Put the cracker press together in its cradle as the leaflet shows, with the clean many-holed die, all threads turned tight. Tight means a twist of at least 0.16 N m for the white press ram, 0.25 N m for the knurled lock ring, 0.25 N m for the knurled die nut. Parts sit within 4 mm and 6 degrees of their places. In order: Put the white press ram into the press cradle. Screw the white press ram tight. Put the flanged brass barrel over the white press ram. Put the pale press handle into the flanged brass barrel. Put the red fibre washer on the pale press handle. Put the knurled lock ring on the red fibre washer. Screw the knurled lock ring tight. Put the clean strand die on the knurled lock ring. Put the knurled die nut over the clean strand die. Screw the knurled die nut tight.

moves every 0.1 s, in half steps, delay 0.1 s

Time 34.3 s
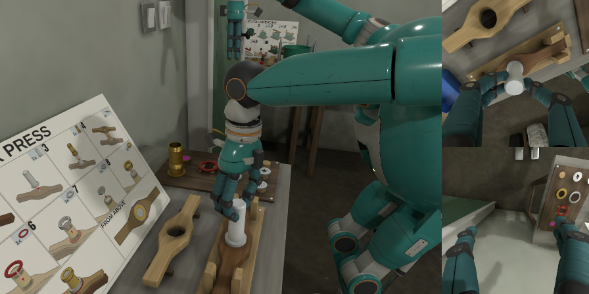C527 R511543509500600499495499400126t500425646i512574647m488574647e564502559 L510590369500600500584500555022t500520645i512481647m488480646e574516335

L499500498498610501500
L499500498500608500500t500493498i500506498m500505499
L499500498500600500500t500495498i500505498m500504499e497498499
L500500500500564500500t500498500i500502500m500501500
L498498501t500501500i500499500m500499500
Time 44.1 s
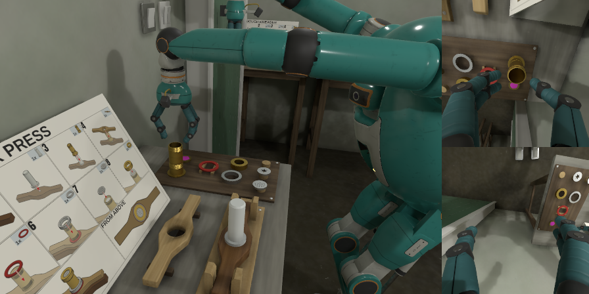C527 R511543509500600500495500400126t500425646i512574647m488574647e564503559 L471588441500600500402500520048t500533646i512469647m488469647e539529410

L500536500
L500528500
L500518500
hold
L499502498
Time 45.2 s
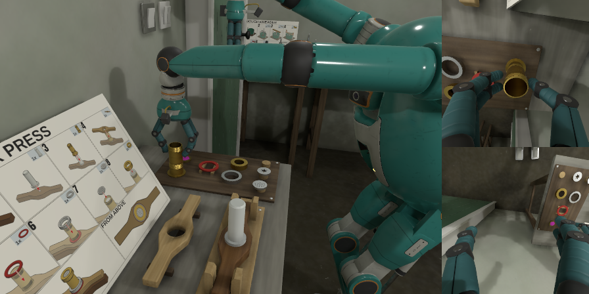C527 R511543509500600500495499400126t500425646i512574647m488574647e564503559 L471596441500600500402500520038t500529646i512473647m488473647e539533411

Lt500499500i500506500m500505500
Li500506500m500505500
Li500501499m500505500
Lt500495499i500503499m500501500
Lt500489497i500505498m500503499
Lt500488497i500507498m500505498
L500498500
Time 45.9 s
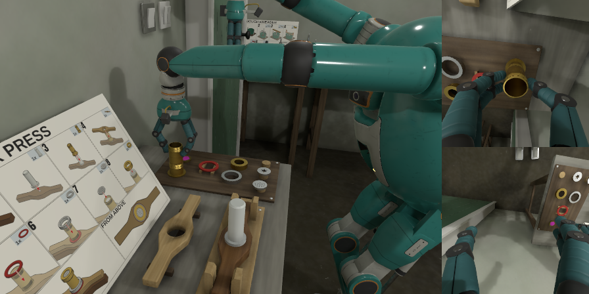C527 R511543509500600500495500400126t500425646i512574647m488574647e564503559 L471596441500600500402500520032t500526646i512477647m488477647e539533411

L500484500i500508498m500507498
L502468499
L507450489t500490497i500509498m500508498
L517442474498498501500t500489497
L530444448498496501500t500488496i500510497m500509497e508438401
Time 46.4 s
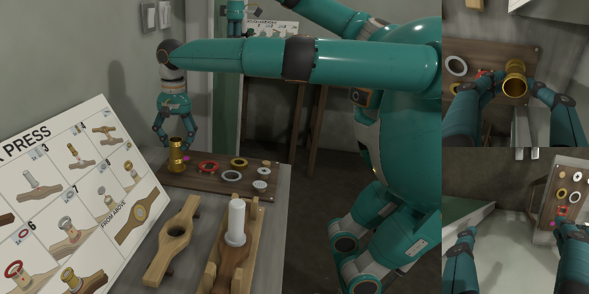C527 R511543509500600499495499400126t500425646i512574647m488574647e564503560 L472588439500600500402500520031t500525646i512477647m488477647e539526403

L545454426500494500500t500487496
L557460410502494499500m500509497
L561456405502494499500i500510497
L562458403500494500500
L562460403500492500500
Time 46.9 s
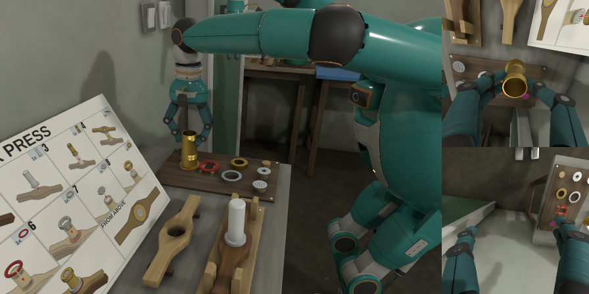C527 R511543508500600499495499400126t500425646i512574647m488574647e563503560 L486577417499600499401499514031t500525646i512477647m488477646e547512370

L562460403501492497500
L561460401501494497500
L558460407500494500500e571478423
L552464418500492500500e564482438
L542472432499492498500e552490454
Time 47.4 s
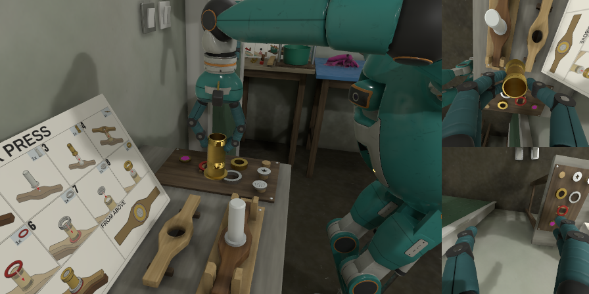C527 R511543508500600499495499400126t500425646i512574647m488574647e564503560 L502566391498600500400498507031t500525645i512477647m488477646e566506346

L534482446499494498500e542496465
L521482465499496498500
L513490479
L507496489
L502496495
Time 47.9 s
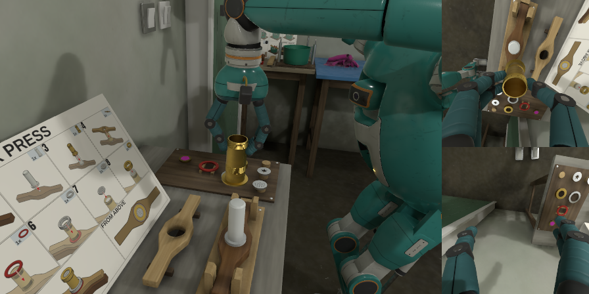C527 R511543509500600500495499400126t500425646i512574647m488574647e564503560 L509563380500600500400500503031t500525645i512477647m488477646e573505341

hold
L500498500
hold
hold
hold
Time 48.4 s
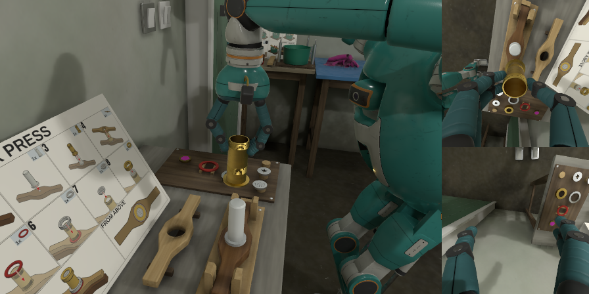C527 R511543509500600500495500400126t500425646i512574647m488574647e564503560 L509562379500600499400500503031t500525645i512477647m488477646e573505341

L501500490
L502502476
L503504464
L504506459500498500500
L503510461
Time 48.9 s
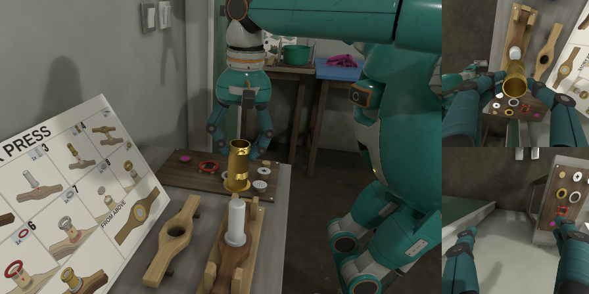C527 R511543509500600499495499400126t500425646i512574647m488574647e564503560 L510563374500600500400500503031t500525646i512477647m488477646e576506338

L502512471
L501512486
L501510493
hold
hold
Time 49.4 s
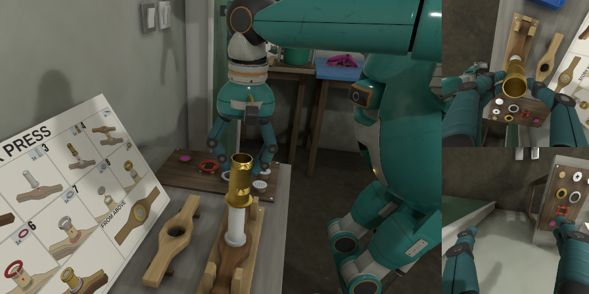C527 R511543509500600500495499400126t500425646i512574647m488574647e564503560 L510567368500600500400500502031t500525646i512477647m488477646e577508336

hold
L500500500
L498504501500502500500
L499506503
L501506502
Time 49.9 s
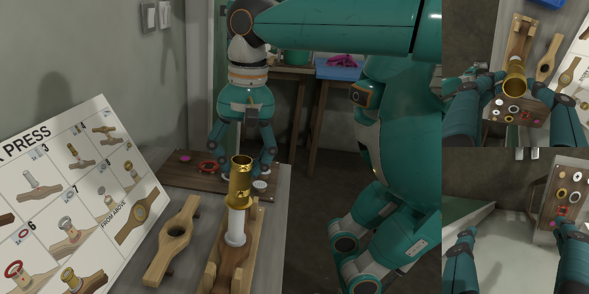C527 R511543509500600500495500400126t500425646i512574647m488574647e564503560 L510567368500600500400500503031t500525646i512477647m488477646e577508336

L502506499
L502506499
L500506500
hold
hold
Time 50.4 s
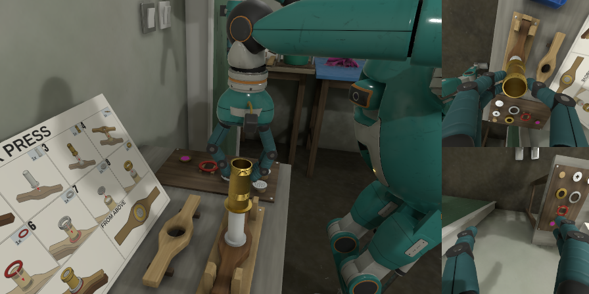C527 R511543509500600500495500400126t500425646i512574647m488574647e564503560 L510569368500600500400500503031t500525645i512477647m488477646e577508336

hold
L500506500
L500516500
L501530502
L501540502
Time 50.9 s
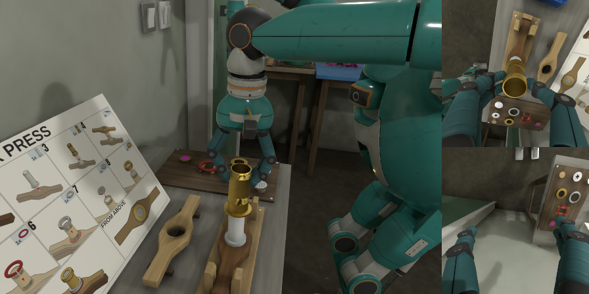C527 R511543509500600500495500400126t500425646i512574647m488574647e564503560 L510573368500600499400500503031t500525645i512477647m488477646e577509336

L501546502
L501544502
L501540502
L500534500e497502502
L500528500
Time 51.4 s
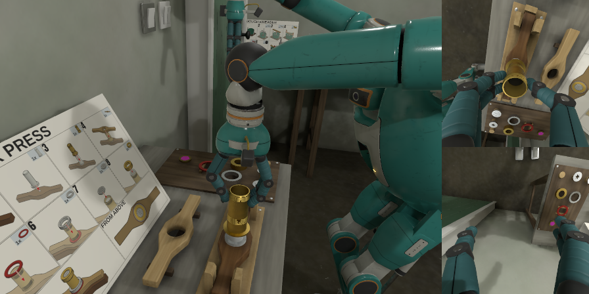C527 R511543509500600500495500400126t500425646i512574647m488574647e564503560 L510585368500600499400500503031t500525646i512477647m488477646e575512336

L501520502
L503516501
L500508500
L500504500
hold
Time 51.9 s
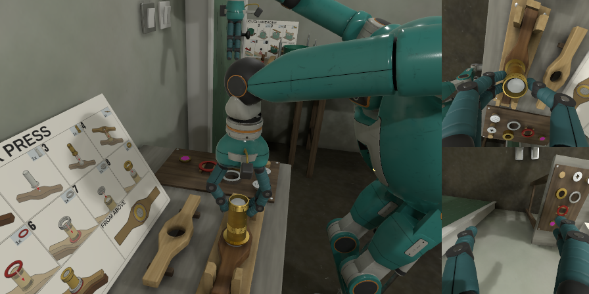C527 R511543509500600500495500400126t500425646i512574647m488574647e564503559 L510589369500600499400500503031t500526646i512478647m488477646e574513336

hold
Lt500494499i500505499m500505499
L502500499t500499500i500500501m500500501
L502498499t500501500i500498500m500498500
L500494500i500499500m500499500
L500482500t500500499i500499499m500499499
L500468500t500502500i500497500m500497500
L500452500500502500500t500511499i500488500m500489500
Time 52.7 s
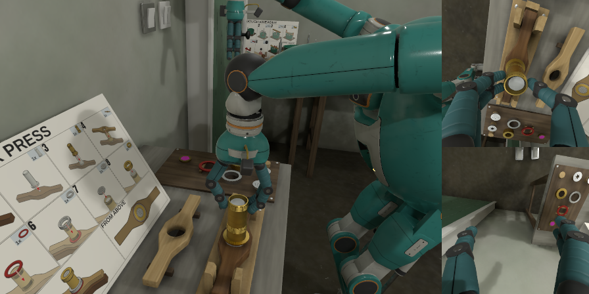C527 R511543509500600500495500400126t500425646i512574647m488574647e564503559 L510585369500600499400500503036t500529646i512476647m488475646e575512336

L494442501t500522499i500480500m500481500
L474450508500504500500t500517499i500482500m500482500
L454470512500506500500t500508500
L432488518500508500500
L418502521500508500500
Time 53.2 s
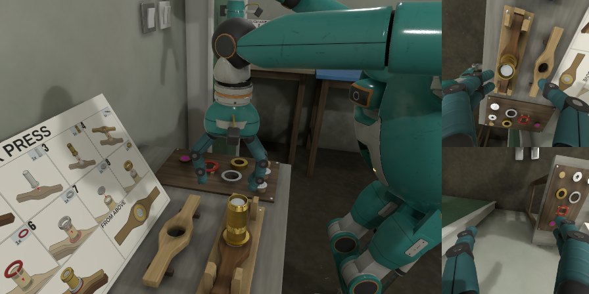C527 R511543509500600500495500400126t500425646i512574647m488574647e564503559 L501574371500600500400500508074t500547645i512456647m488456646e569511341

L421512519500508500500e436510557
L431518516500508500500
L445530513499510503500
L458544510499510503500
L467562507498508501500
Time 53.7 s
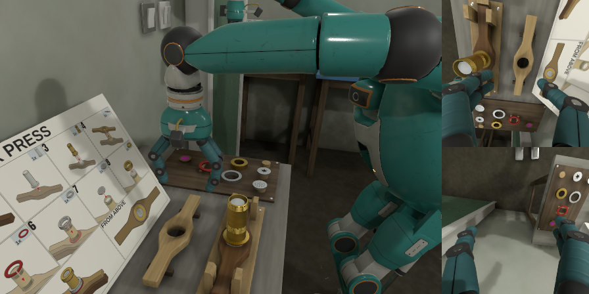C527 R511543509500600500495500400126t500425646i512574647m488574647e563503560 L483581376500600500401500516074t500546645i512455647m488455646e554516355

L476572507500508500500
L488572502500508500500
L496560500499508503500
L500540500499506503500
L500524500
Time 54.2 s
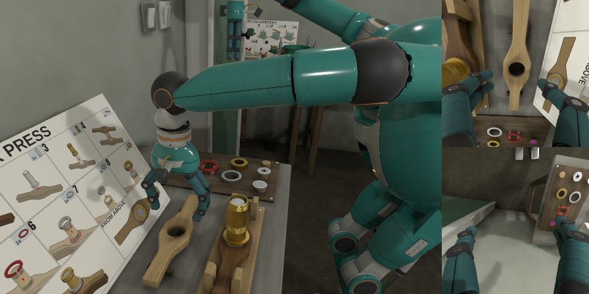C527 R511543509500600500495500400126t500425646i512574647m488574647e563503559 L480598376500600500403500523074t500546645i512455647m488455646e551525358

L498512501500502500500
hold
hold
L502500499
hold
hold
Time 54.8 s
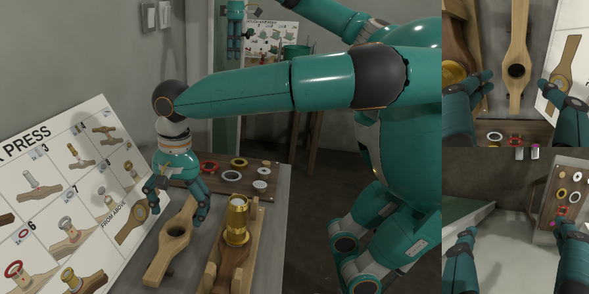C527 R511543509500600500495499400126t500425646i512574647m488574647e563503560 L480599376500600500403500524074t500546645i512455647m488455646e550526358

hold
L500510500
L497520499
L497532499
L497540499
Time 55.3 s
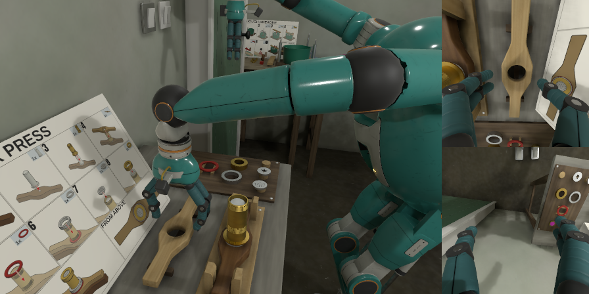C527 R511543509500600500495500400126t500425646i512574647m488574647e563503560 L479603376500600500403500524074t500546645i512455647m488455646e550528359

L499538498
L499530498
L500522500502500499500
L500514500
L500506500
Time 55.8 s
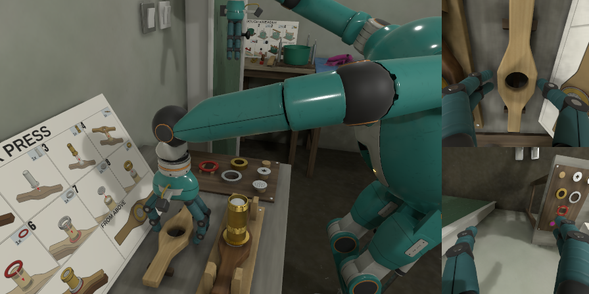C527 R511543509500600500495500400126t500425646i512574647m488574647e563503560 L479611376500600501403500524074t500546645i512455647m488455646e549532360

hold
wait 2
Lt500495500i500505500m500505500
hold
Lt500495500m500505500
Lt500495500i500505500m500505500
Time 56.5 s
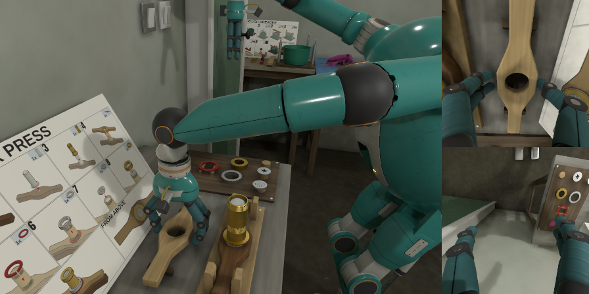C527 R511543509500600500495499400126t500425646i512574647m488574647e563503560 L479611376500600501403500524066t500542645i512459647m488459646e549532360

Lt500495500i500505500m500505500
Lt500495500i500505500m500505500
Lt500495500i500505500m500505500
Lt500499500i500501500m500501500
Lt500493499i500505499m500505499
Lt500486497i500510498m500510498
Lt500481496i500514498m500514498
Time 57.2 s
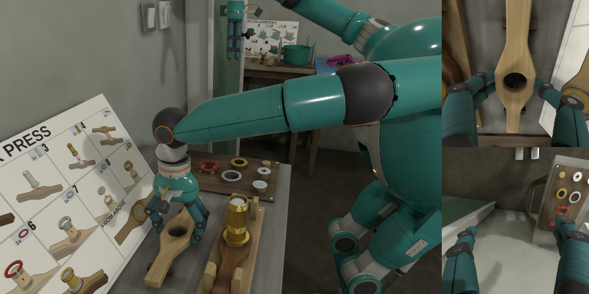C527 R511543509500600500495500400126t500425646i512574647m488574647e563503560 L479611376500600501403500524056t500538646i512464647m488464646e549532360

Li500514498
L500494500t500481496i500515497m500514498
L500482500
L498462501
L498440501
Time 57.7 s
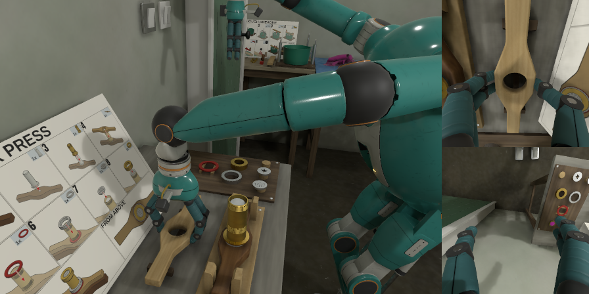C527 R511543509500600500495500400126t500425646i512574647m488574647e563503559 L479608376500600501403500524054t500536645i512464647m488465646e549530359

L500426500
L500418500
L507422501e510456494
L518432504e518454487
L535442505498500501500
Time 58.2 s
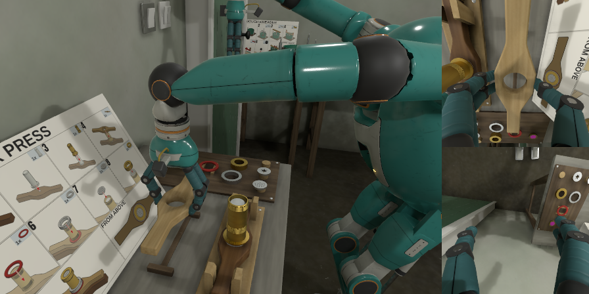C527 R511543509500600500495499400126t500425646i512574647m488574647e564503560 L480588376500600501403500524054t500536645i512464647m488465646e552519357

L553452509498502501500
L560464509
L553472509
L541482507
L525488504
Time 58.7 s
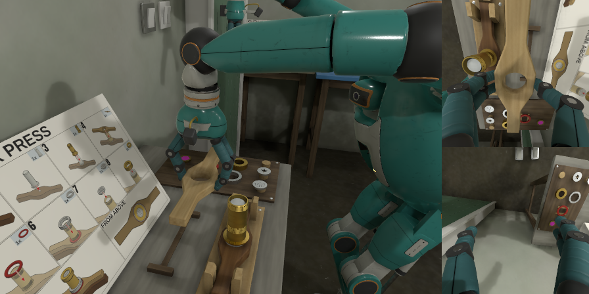C527 R511543509500600499495499400126t500425646i512574647m488574647e564503559 L494578378499600500403499525054t500536645i512464647m488465646e562512347

L514494501
L507496501
hold
hold
hold
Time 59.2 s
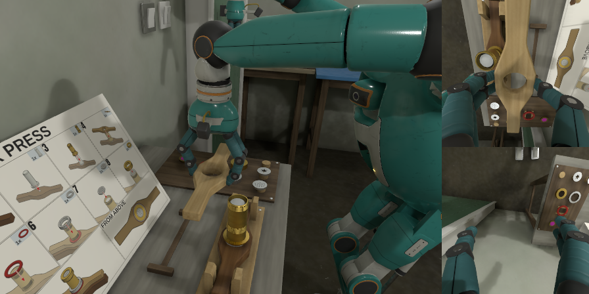C527 R511543509500600500495500400126t500425646i512574647m488574647e564503560 L497577379500600500403500525054t500536645i512464647m488465646e564511346

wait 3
L508500493
L518500487
L529500479
L535502473
L536502470
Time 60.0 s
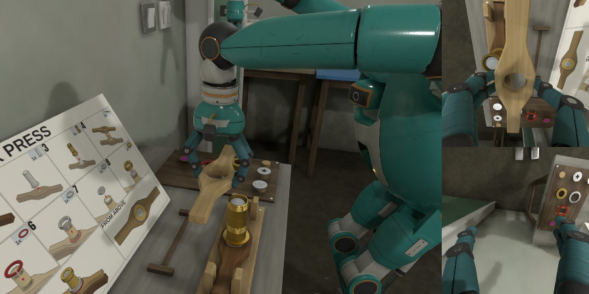C527 R511543509500600499495499400126t500425646i512574647m488574647e564503560 L501577375499600500403500525054t500536645i512464647m488465646e569511341

L534502474499502498500
L528504480
L521508484
L511510491
L504510495
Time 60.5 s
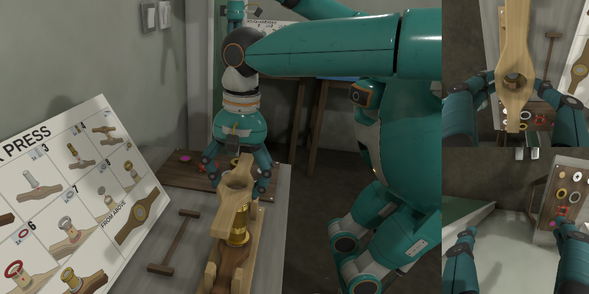C527 R511543509500600499495499400126t500425646i512574647m488574647e564503560 L509579369500600499403500526054t500536645i512464647m488465646e575511337

hold
hold
hold
L500502500
L500504500501500502500
L500508500
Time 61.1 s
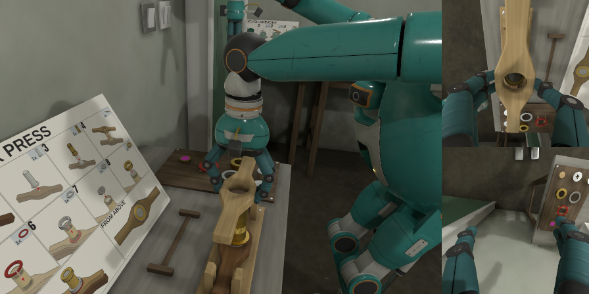C527 R511543509500600500495500400126t500425646i512574647m488574647e564503560 L509580369500600499403500526054t500536645i512464647m488465646e575511336

L500508500
L501508502
L501506502
L500506500
hold
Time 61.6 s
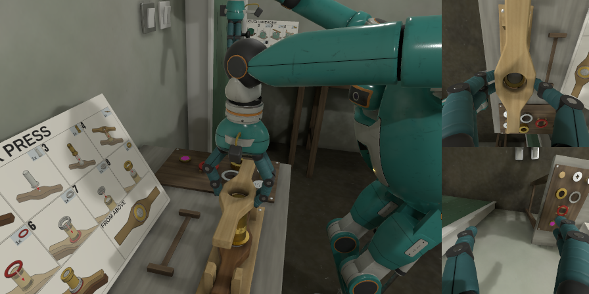C527 R511543509500600500495500400126t500425646i512574647m488574647e564503560 L509582369500600500403500526054t500536645i512464647m488465646e575512336

L500500500
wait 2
L500508500
L500520500
L500534500
L500544500
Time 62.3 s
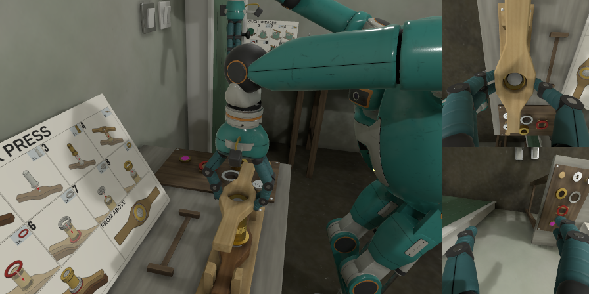C527 R511543509500600500495499400126t500425646i512574647m488574647e564503560 L509585369499600500403500526054t500536645i512464647m488465646e574513336

L500550500
L500550500e491508500
L500544500
L500536500
L500530500
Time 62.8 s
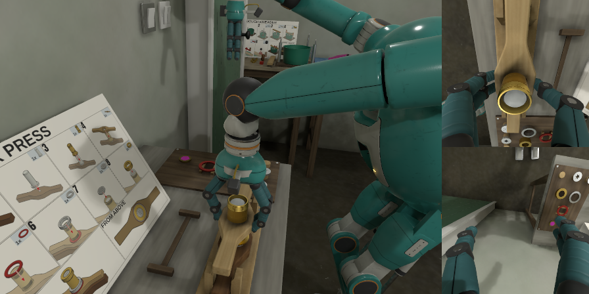C527 R511543509500600500495500400126t500425646i512574647m488574647e563503560 L509598369500600500403500526054t500536645i512464647m488465646e572517337

L500524500
L500518500
L500512500503502501500
hold
L500500500500500500500
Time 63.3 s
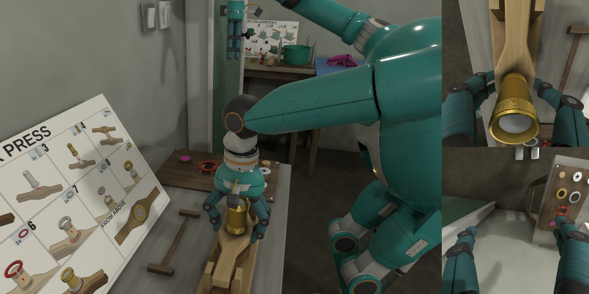C527 R511543509500600500495499400126t500425646i512574647m488574647e563503560 L509603369499600501404499526054t500536645i512464647m488465646e571518337

hold
hold
hold
L500504500
L501508502
L500500500
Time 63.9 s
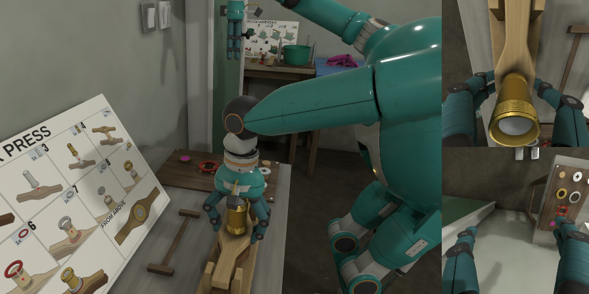C527 R511543509500600500495499400126t500425646i512574647m488574647e564503560 L509604369499600500403499526054t500536645i512464646m488465646e571519337

hold
hold
hold
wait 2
L500498500t500483497i500513498m500513498
Lt500492499i500506499m500506499
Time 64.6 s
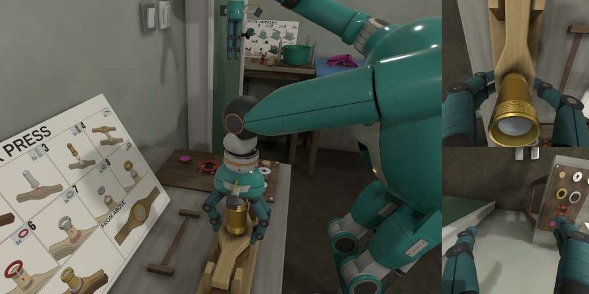C527 R511543509500600500495499400126t500425646i512574647m488574647e563503559 L509604369500600500403499526054t500536645i512464646m488465646e571519337

L500496500t500501500i500499500m500499500
L500492500t500502500i500498500m500498500
L500480500t500503500i500497500m500497500
L500466500t500503500i500496500m500496500
L500442500500504500500t500507500i500493500m500492500
